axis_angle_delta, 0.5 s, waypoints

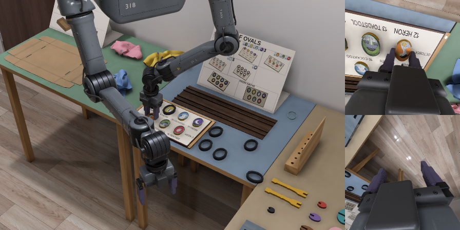R 537 -183 247, 0 0 -100, 0 -100 0, 94. L -83 59 27, -1 0 -100, -86 -51 1, 39. Base. Camera 1437 -554 1361, -70 33 -63, 43 90 0

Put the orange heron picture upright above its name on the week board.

right position: 0.0 0.0 0.0
left position: -0.1 0.1 0.9; rotation: -0.44 0.63 -0.64 0.1; gripper: 3.3
